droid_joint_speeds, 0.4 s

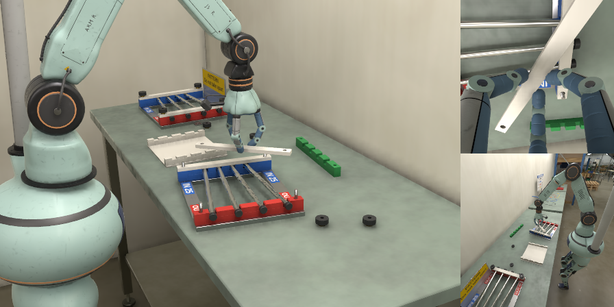R joints 3 21 116 1 38 -48, 437 -21 110, 1 0 -100, 71 70 1, 23, tips 0 -21 147, 15 11 146, -15 11 145. Torso joints 317. Base. Camera -149 -1251 623, 38 85 -37, 91 -42 -4

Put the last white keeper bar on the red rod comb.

[0.64, -0.10, 0.20, 0.09, -0.08, -1.50, 0.94, 0.000, 0.000, 0.000, 0.000, 0.000, 0.000, 0.000, 0.000, 0.000, 0.000, 0.000, 0.000, 0.000]
